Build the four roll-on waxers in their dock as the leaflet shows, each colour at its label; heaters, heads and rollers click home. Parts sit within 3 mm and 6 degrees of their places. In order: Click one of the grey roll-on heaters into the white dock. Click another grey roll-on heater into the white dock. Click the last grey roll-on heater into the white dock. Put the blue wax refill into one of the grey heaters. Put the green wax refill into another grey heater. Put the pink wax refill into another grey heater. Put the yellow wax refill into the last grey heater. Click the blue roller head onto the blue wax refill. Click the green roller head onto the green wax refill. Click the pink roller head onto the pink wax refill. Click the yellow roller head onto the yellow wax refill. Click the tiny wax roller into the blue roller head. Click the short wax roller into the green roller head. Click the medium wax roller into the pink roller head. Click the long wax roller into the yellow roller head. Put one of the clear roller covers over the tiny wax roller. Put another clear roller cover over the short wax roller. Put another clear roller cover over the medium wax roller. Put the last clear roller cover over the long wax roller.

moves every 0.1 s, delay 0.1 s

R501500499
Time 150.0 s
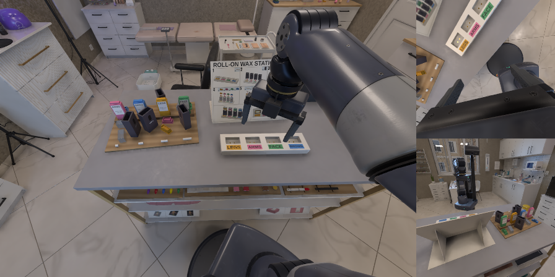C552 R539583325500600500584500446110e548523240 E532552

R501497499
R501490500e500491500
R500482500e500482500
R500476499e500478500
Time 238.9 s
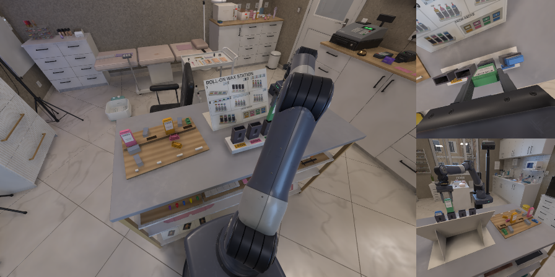C547 R586616414495598517595500532053e553549328 E482548

R500506499
R499506499
R499504499
hold
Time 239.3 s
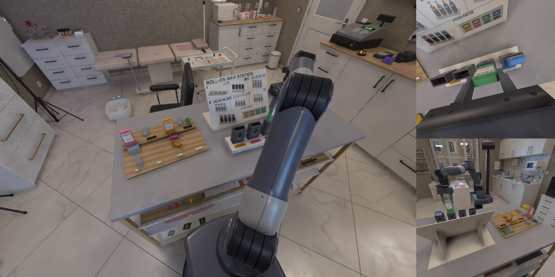C547 R586620414495598517595500532053e553549328 E482548

hold
hold
R500506499
R500515499
R500523499
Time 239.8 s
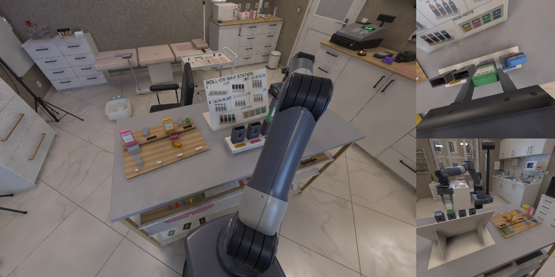C547 R586622414495598517595500532053e553550328 E482548

R500525499
R500525499
R500523499
R499520499
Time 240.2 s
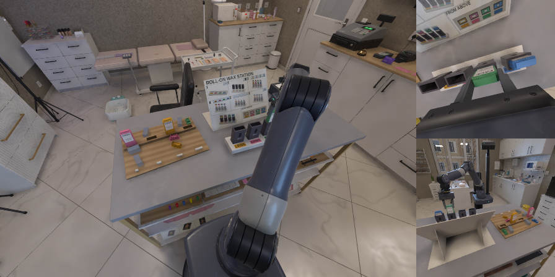C547 R586633414495598517595500532053e554552330 E482548

R499516499
R500511500
R500507499
R500503499
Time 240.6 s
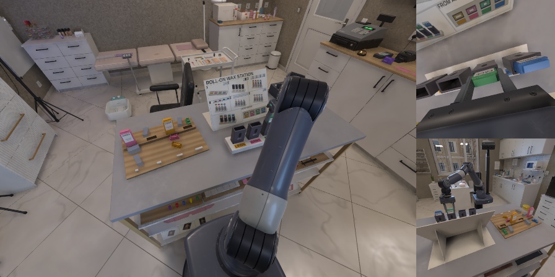C547 R586640414495599516595500532053e555553332 E482548

hold
hold
R500501499500500500514
hold
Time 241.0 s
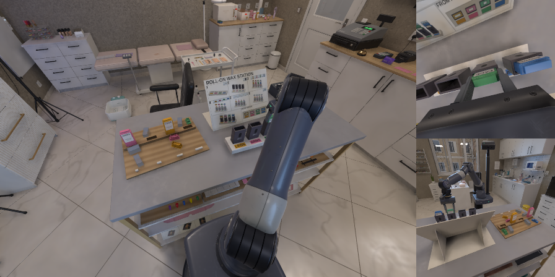C547 R586640414495598517595499532056e555553332 E482548

hold
hold
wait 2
R499487499
R498474499
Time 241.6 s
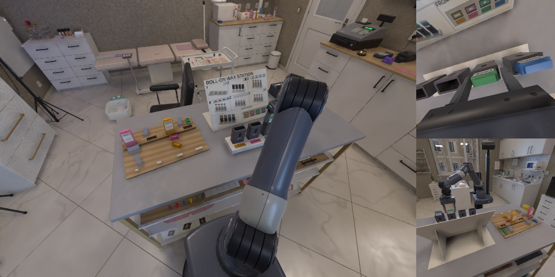C547 R586639413495599516595500532067e555553331 E482548

R492461498
R482457497501500501500
R463468496502499501500
R446484494502499501500
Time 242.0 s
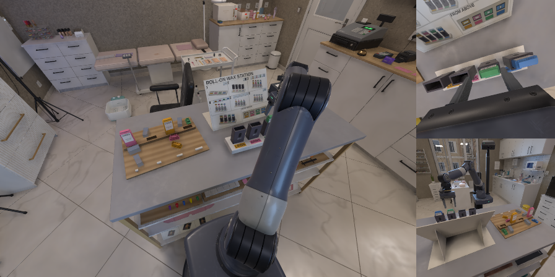C547 R581624413494598518595500532067e549546326 E482548

R435495493503499501500
R434501492503499501500
R436504492503499501500
R435504493503499502500
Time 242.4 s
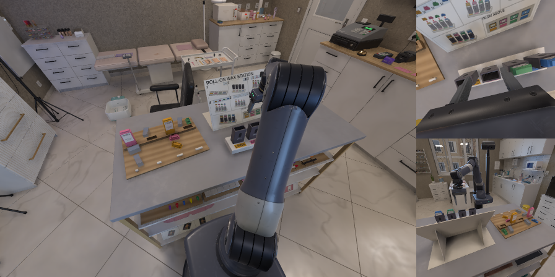C547 R554623411493597522594499534067e537538319 E482548

R436504493503499502500
R434504493502499502500
R435503493502499502500
R436503493503499501500
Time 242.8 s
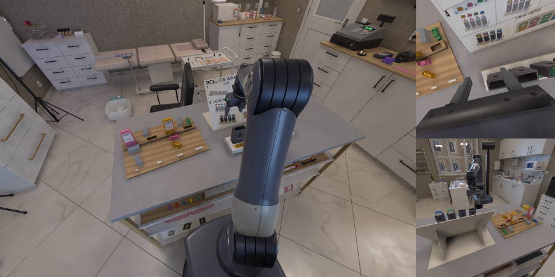C547 R525625408491596525594500535067e527535314 E482548

R436503492503499501500
R436503492503499502500
R435503493503499502500
R436504493503499502500
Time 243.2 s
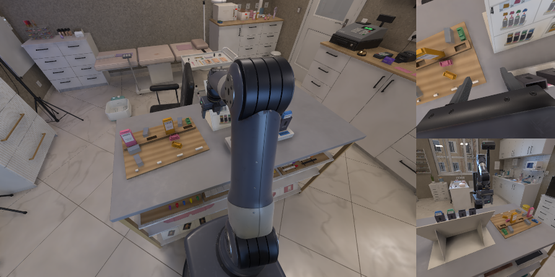C547 R494626405489595530593499536067e517535312 E482548

R436504493503498502500
R436503492503498502500
R436502492503499502500
R435502492503499502500
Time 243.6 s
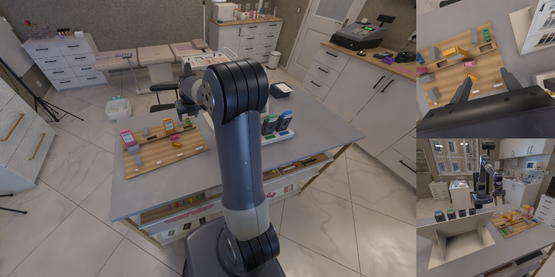C547 R469628403487593533593500538067e507537313 E482548

R435502493503499502500
R436503493503499502500
R436503492503499502500
R436502492503499502500
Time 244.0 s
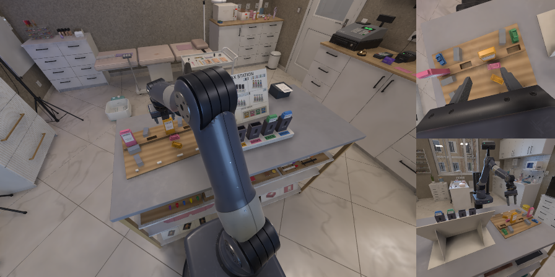C547 R441630400485592537592500539067e494543315 E482548

R436502492503499501500
R437502492503499501500
R441502493503498502500
R448503494
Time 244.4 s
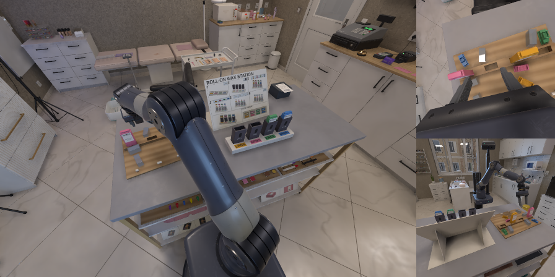C547 R412631397483590541592499540067e479553317 E482548

R458505494502499502500
R468507495
R483510498
R494512499
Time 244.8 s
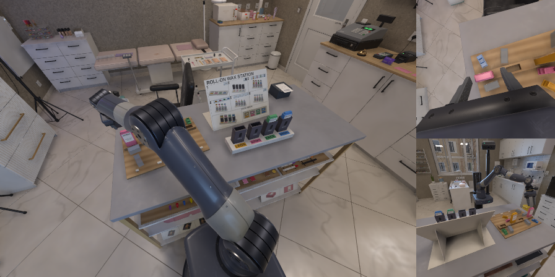C547 R395634395481589542591500541067e470561318 E482548

R500507500
hold
hold
hold
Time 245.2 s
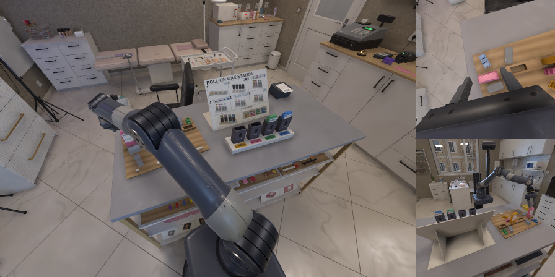C547 R394637395481589542591500541067e470562319 E482548

hold
R502499499
R503499499
hold
R502498500
hold
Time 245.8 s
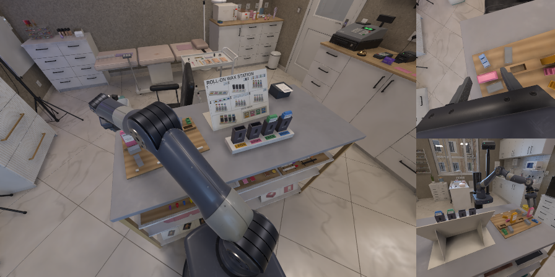C547 R395637395481588543591500541067e470562318 E482548

hold
R501506500
R501513500501499500500
R501517500
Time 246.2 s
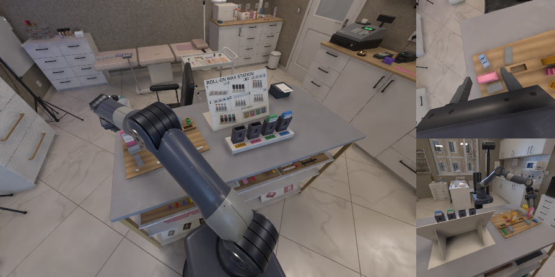C547 R395640395481588543591500542067e469563319 E482548

R501517499
R501514499
R501509499
R501504500
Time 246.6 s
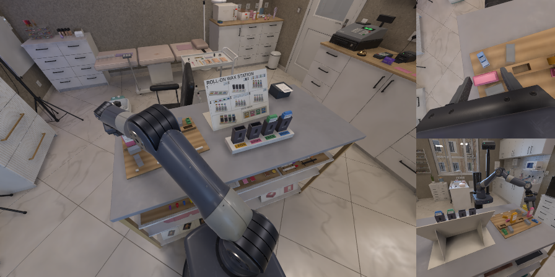C547 R395646395481588543591499542067e468565320 E482548

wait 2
R502499499
hold
R501498499500500500460
R501498499500500500460
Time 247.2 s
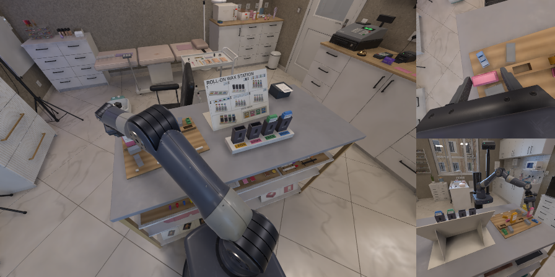C547 R395647395481588543591499542064e468565320 E482548

R501499499500500500460
R501499500500500500460
R501499500500500500490
R502499500500500500490
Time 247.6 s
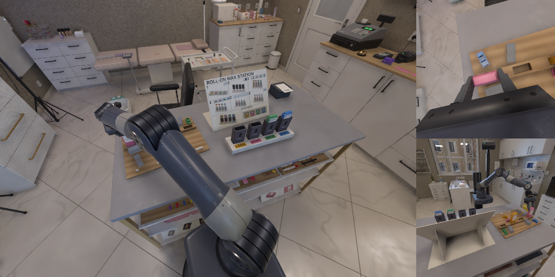C547 R395647395481588543591499542053e468565320 E482548

R502499499500500501490
hold
hold
hold
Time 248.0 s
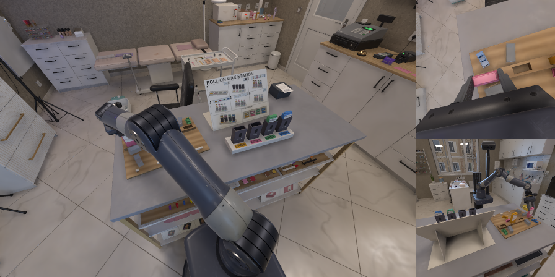C547 R395647395480588543591500542053e468565320 E482548

hold
R501488500
R502475500
R508462500
R517457500
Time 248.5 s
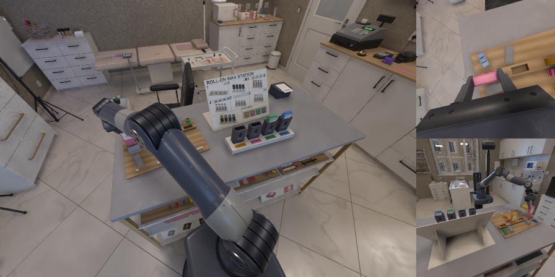C547 R397635396480588543591500542053e471561318 E482548

R534461501500501500500
R550470503
R560479504500501500500
R563485504500501500500
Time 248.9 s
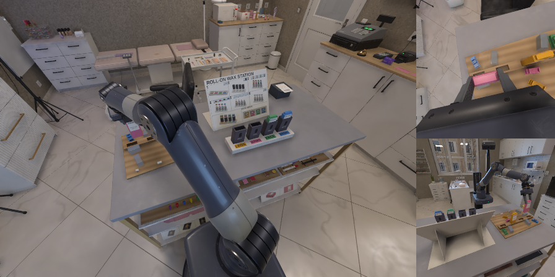C547 R415624397481588543591500541053e484547314 E482548

R562490504
R563492505500502499500
R565492505
R563492504
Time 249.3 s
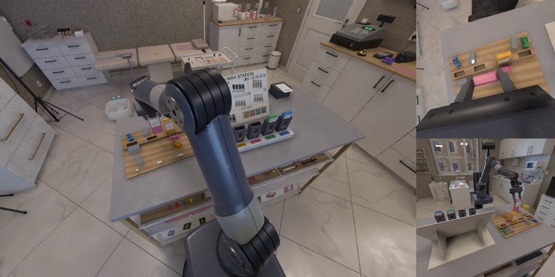C547 R442621399482588544592500539053e499537309 E482548

R564493504500501500500
R563493504500502500500
R563493504
R563492504
